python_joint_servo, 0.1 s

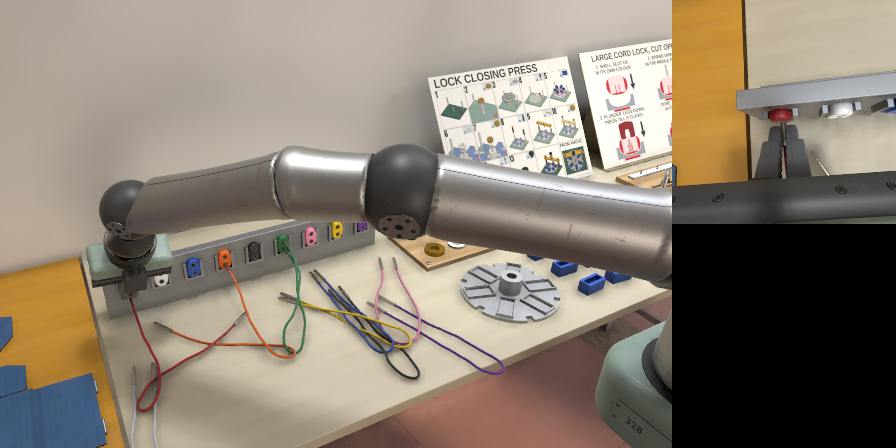R joints 33 76 -26 36 5 48 54, 612 -581 66, 8 -50 -86, -100 0 -9, 4. Torso joints 528. Camera 663 232 606, -40 -77 -49, -89 46 0
arm.servo_j([0.568, 1.322, -0.462, 0.626, 0.095, 0.837, 0.940])
arm.gripper.move(0.004)
torso.move(0.528)

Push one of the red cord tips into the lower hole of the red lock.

arm.servo_j([0.565, 1.320, -0.463, 0.631, 0.094, 0.834, 0.941])
arm.gripper.move(0.000)
